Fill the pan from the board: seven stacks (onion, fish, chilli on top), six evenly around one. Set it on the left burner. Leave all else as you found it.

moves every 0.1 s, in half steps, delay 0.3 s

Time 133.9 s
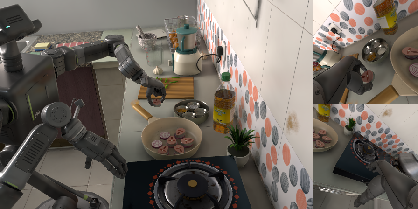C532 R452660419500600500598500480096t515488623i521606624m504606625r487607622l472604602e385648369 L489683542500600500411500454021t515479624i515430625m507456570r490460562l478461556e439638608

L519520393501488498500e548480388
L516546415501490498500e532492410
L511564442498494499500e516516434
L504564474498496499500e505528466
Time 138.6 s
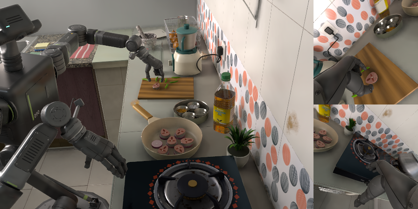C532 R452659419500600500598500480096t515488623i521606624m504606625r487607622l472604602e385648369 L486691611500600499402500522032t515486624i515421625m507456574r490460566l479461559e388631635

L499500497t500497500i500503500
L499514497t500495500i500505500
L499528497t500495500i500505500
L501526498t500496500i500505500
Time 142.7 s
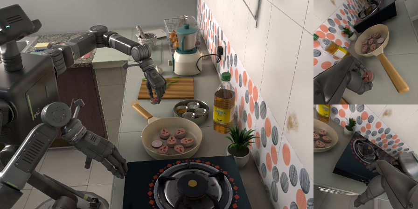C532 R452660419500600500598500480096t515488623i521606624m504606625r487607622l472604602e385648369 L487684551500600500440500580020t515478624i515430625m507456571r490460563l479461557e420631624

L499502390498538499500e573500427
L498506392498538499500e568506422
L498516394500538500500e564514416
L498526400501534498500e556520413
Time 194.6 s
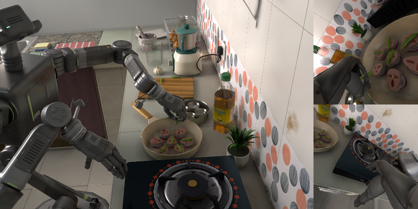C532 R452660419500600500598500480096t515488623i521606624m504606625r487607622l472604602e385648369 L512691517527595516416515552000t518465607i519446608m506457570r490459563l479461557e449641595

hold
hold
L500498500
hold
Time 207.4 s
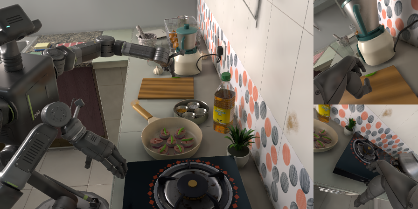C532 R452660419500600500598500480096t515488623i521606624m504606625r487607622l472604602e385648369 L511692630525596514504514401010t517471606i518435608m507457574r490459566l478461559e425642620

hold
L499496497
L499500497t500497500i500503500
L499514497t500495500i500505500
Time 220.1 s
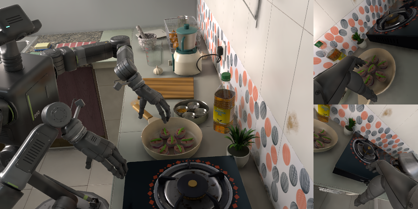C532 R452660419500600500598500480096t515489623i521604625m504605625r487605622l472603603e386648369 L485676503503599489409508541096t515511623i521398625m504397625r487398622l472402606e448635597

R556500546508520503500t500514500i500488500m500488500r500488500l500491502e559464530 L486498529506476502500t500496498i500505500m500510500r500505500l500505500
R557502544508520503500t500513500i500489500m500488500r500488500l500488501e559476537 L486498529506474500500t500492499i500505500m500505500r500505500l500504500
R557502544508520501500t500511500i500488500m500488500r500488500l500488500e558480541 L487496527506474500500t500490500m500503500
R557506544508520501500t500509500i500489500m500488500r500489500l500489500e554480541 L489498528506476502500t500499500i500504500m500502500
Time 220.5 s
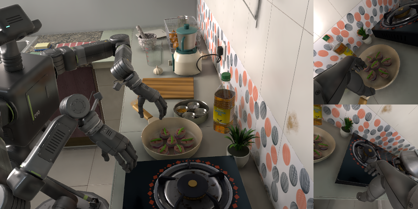C532 R463660427498600505595504468065t515507624i521586626m504587625r488587622l472591608e399645375 L484676509505600492404507527066t515497625i521416625m504415625r488416622l473415609e447634598

R557504544506520500500t500508500i500494500m500495500r500495500l500490500 L489496528506476502500t500499500i500501500m500501500
R557506544506520500500t500502500i500496500m500496500r500496500l500495500 L488498530506476502500t500499500
R555508544508520501500t500503500l500497500 L486498529506476502500t500496500i500501500
R555510544509520499500t500504499i500496499m500497499 L489498528504476501500i501500500
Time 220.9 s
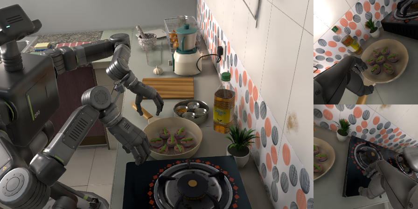C532 R475661437497599511589508455035t515521624i521571626m504571625r488572622l472576609e411639383 L482676514505600496401505509053t515488625i521421625m504421625r488420622l472419609e447633598

R555512544507518498500t500501500i500499500m500499500 L489498528504476501500t500497500i500502500m500501500
R555516544507518498500t500501500i500501500 L489498528505476504500t500499500i500499500m500499500
R554518541508520501500t500499500 L489498528505476504500
R552522541508520501500 L489496528505476504500i500499500m500499500
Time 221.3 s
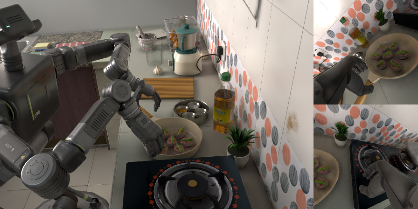C532 R487663446498599517581511443026t515526624i521567625m504567625r488568622l472570609e421639394 L479676521504600500400504492050t515486624i521422625m504421625r488420622l472419609e448633598

R552522541507518498500 L486498529505476504500e501484498
R552524541507518498500 L489498528505476504500e500472500
R550528540507518498500 L489498528506476502500e500468500
R548532539507518498500e521492556 L489500528503476503500e498472499
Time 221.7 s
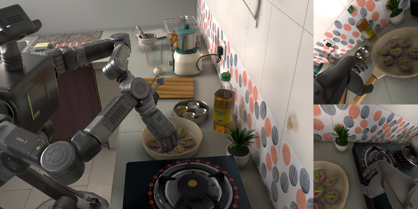C532 R499667455500597522573515433026t515526624i521568625m504567625r488568622l472570609e429639406 L477676527501600504403502475050t515485624i521421625m504421625r488420622l472419609e448633597

R547534537508516496500 L489504528503476503500e497474501
R544532532506516496500 L489510526503476503500e498476499
R537536529505514497500 L490516522503478503500e499480496
R523534518505512497500 L494520513503484503500e503486492
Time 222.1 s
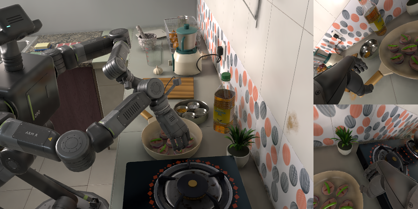C532 R510674464503596527564519425026t515526624i521568625m504567625r488568622l472570609e434640418 L475676533498600507409501458050t515485624i521421625m504421625r488420622l472419609e447627598

R510530508 L496522505e503494491
R500518500 L496516499502498501500
R498504499
hold
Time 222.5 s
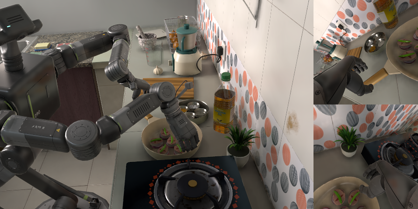C532 R519681470508595530556521420026t515526624i521568625m504567625r488568622l472570609e437640429 L474680538495600508417500445050t515485624i521421625m504421625r488420622l472419609e447622598

hold
hold
hold
R496494499 L497496497
hold
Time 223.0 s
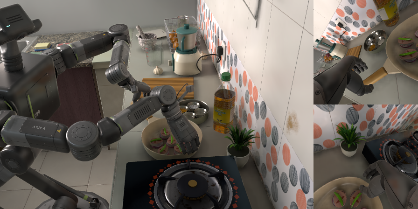C532 R519684470509595530556521419026t515526624i521568625m504567625r488568622l472570609e437642430 L473682538494599509417500444050t515485624i521421625m504421625r488420622l472419609e448622597

L497498497
R497498497 L497498497
hold
R497500497 L499498497
R499514497500502500500 L498512499e501494496
R499530496 L498528499e503492497
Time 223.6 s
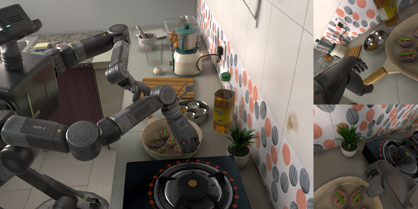C532 R519683470509595530556521419026t515526624i521568625m504567625r488568622l472570609e436642429 L473682538494599509417500444050t515485624i521421625m504421625r488420622l472419609e448623597

R499542497 L498540499e505502491
R497544497 L498542499
R498534499500500500500 L498534499
R496526499 L496526499
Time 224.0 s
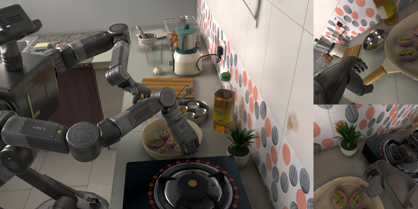C532 R519685470509595530555521419026t515526624i521568625m504567625r488568622l472570609e436643430 L473684538494599509417500444050t515485624i521421625m504421625r488420622l472419609e448622596

R498508499
hold
R497498497 L498498499
hold
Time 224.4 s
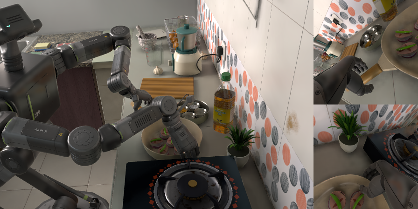C532 R519694470508595530555521419026t515526624i521568625m504567625r488568622l472570609e436647430 L473692538494599509417500444050t515485624i521421625m504421625r488420622l472419609e449625595

Rt500501500i500498500m500497500r500497500l500497500 Lt500498500i500502500m500502500r500502500l500501500
R498498499t500504500i500495500m500495500r500495500l500495500 Lt500495500i500505500m500505500r500505500l500504500
Ri500495500m500495500r500495500l500495500 Li500505500r500505500l500504500
Ri500495500m500495500r500495500l500494500 Lt500495500i500505500m500505500r500505500l500504500
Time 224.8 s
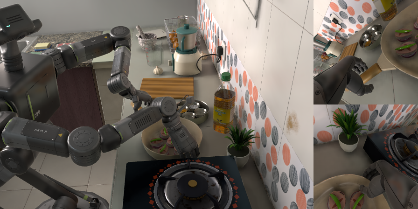C532 R519695470508595530555521419026t515526624i521568625m504567625r488568622l472570609e436647430 L473693538494599509417500444050t515485624i521421625m504421625r488420622l472419609e449625595

Rt500503501i500495500m500495500r500495500l500494500 Lt500496500i500505500m500505500r500505500l500504500
Ri500495500m500495500r500495500l500494500 Lt500496500i500505500m500505500r500505500l500504500
Rt500504500i500495500m500494500r500494500l500494500 Lt500496500i500505500m500505500r500505500l500505500
Rt500506500i500494500m500494500r500494500l501494500 Lt500496500i500505500m500505500r500506500l500505500
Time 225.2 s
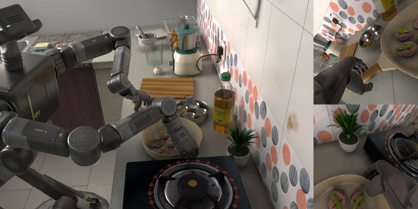C532 R519695470508595530555521419016t515530624i521562625m504561626r488561622l472563610e436647430 L473693538494599509417500444038t515480625i521427625m504427625r488427622l472424609e449625595

Rt500506500i500494500m500494500r500494500l501495500 Lt500495500i500499500m500505500r500506500l500505500
Rt500506500i500494500m500499500 Lt500499500i500501500m500501500r500506500l500505500
Rt500506499i500499499m500500499 Lt501487497i500507499m500502499r500502499l500505500
Rt500505498i500495498m500497498r500498500l500498500 Lt502473491i500515496m500506497r500505498
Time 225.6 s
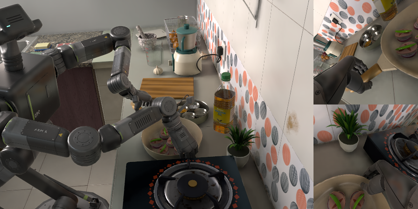C532 R519695470508595530555521419006t515534625i521556626m504555626r487555622l472556610e436647430 L473693538494599509417500444029t515476625i521432626m504432625r488432622l472429609e449625595

Rt502518493i499488495m500492497r500496500l500496500 Lt504463484i499519493m501509496r501506498
Rt503529486i498482492m501490496 L499496497500498500500t504464485r501506498
Rt505535481i498480490m501490495 L499496497t504464485i499519493m501510496l500502500
Rr501494497
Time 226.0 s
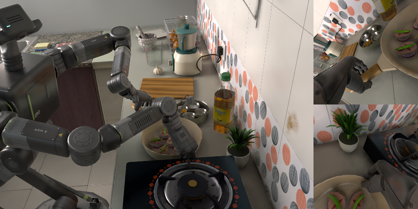C532 R519695470508595530555521419000t515538624i521552626m504553625r487550622l473552610e436647430 L473693538494599509417500444026t515474624i521434625m504434625r487434622l472435609e449625595

hold
hold
hold
hold
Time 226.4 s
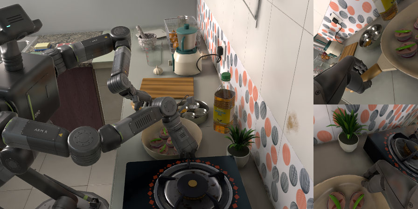C532 R519695470508595530555521419000t515540624i521552626m504551625r487548622l473549610e436647430 L473693538494599509417500444025t515474624i520434625m504434625r488434622l472437609e449625595

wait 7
Rt504533483r502493497
hold
hold
R498494499 L499494497
R498490499 L499490497
R498486499 L499486497
R496480501 L496482499
R496482501 L496482499
R496484499
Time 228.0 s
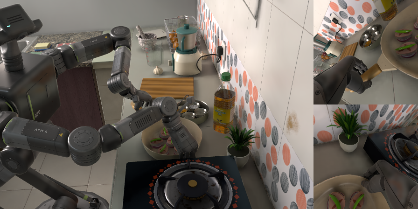C532 R519695470508595530555521419000t515540624i520552626m504551625r487548623l473549610e436647430 L473693538494599509417500444025t515474624i520434625m504434625r488434622l472437609e449625595

L499492497
hold
hold
R496482499 L498482499500500500500
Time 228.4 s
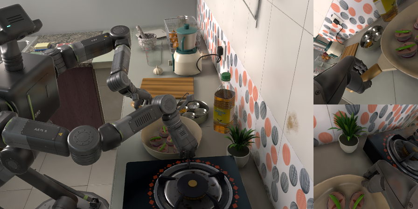C532 R519693470508595530555521419000t515540624i520552626m504551625r487548623l473549610e436646430 L473691538494599509417500444025t515474624i520434625m504434625r488434622l472437609e449624595

R496470499500502500500 L500470500500502500500
R494454498500504500500 L502456501
R492446497500506500500 L504446501500504500500t505464485m500510497
R492430497503506499500t504532483r502492495 L506434502500504500500e488464511
R491422495502506501500 L507424504501504498500e485458512
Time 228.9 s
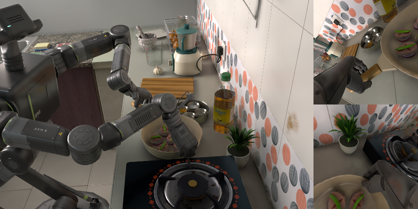C532 R519691470508595530555520419000t515540624i520552626m504551625r487548623l473549610e436645430 L474689538494599509417500444025t515474624i520434625m504434625r488434622l472437609e448623596

R491416495500506500500e504476506 L508418503501506498500e482446511
R491416495500508500500e505462510 L508416503500506500500e482446511
R491416490500508500500 L511412499500506500500e480450508
R491416484500508500500 L511414493500506500500e485454499
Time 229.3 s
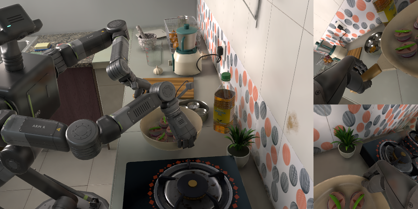C532 R518678469510595530552521417000t515540624i520552626m504551625r487548622l473549610e437639429 L475677539494599509415500447025t515474624i520434625m504433625r488434622l472437609e446617598

R491430465502510501500 L516428478500508500500e494452479
R494442447502512501500e495462477 L524440460500510500500e505456466
R496464429502514501500e491468463 L528460442500512500500e520470454
R498478419500514500500e488480460 L529478432501512498500e527482446
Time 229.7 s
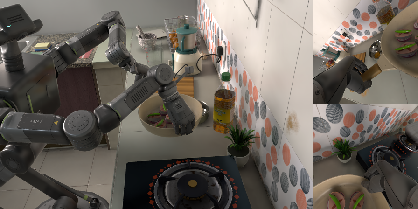C532 R517662468511595529548520415000t515540624i520552626m504551625r487548622l473549610e437631429 L477661540495599509413500451025t515474624i520434625m504433625r488434622l472437609e442606600

R496488417500512500500e489494458 L531490428501512498500e530490441
R498494419500512500500e488500460 L530494430501510498500e530492441
R498496419500512500500 L528494429498510499500e527498437
R498494419500512500500 L528494429498510499500e526500435
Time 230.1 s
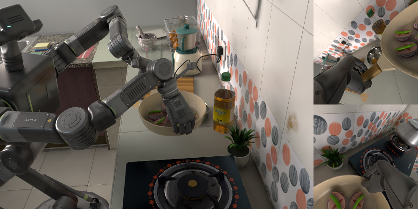C532 R517655457513595528542520411000t515540624i520552626m504551625r487548622l473549610e435625422 L482653531495599509409499458025t515473624i520434625m504433625r488434622l472437609e444600591

R495496420502512501500 L528496429500510500500e524502436
R496496418502512501500 L529494427501510498500e521500431
R497496421500512500500 L529496427499510497500e518502434
R497496421500512500500 L529494427499512497500e514500433
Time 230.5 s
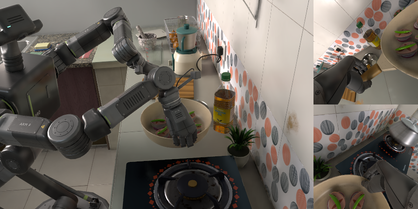C532 R517654438516595527534520408000t515540624i520552626m504551625r487548622l473549610e433625414 L490653515496599510406499466025t515474624i520434625m504433625r488434622l472437609e450599579

R496496423500512500500 L529494427498512499500
R496496423500512500500 L529494427500510500500
R498496423500512500500 L529494427501510498500
R498496425500512500500 L531494428499510497500
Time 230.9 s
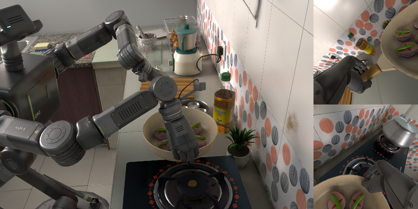C532 R517654421518595525526520406000t515540624i520552626m504552625r487548622l473549610e430625407 L496653500497599510404500474025t515474624i520434625m504433625r488434622l472437609e453599566

R496494423500512500500 L531496426498510499500t506465485
R498494425500512500500 L529496427498510499500
R496496429500512500500 L527496431499510497500
R497500434500512500500 L526498435499510497500
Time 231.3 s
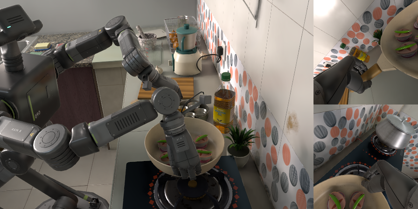C532 R518654405519595524518521404000t515540624i520552626m504552625r487548622l473549610e428624403 L503652485498599511402500481025t515474624i520434625m504433625r488433622l472437609e455601552

R498504444499510497500 L523502444499508497500
R498508457498508499500 L517508455501506498500
R496510475 L509510473500504500500e498528463
R495510490500502500500 L504510489498502499500e504532482
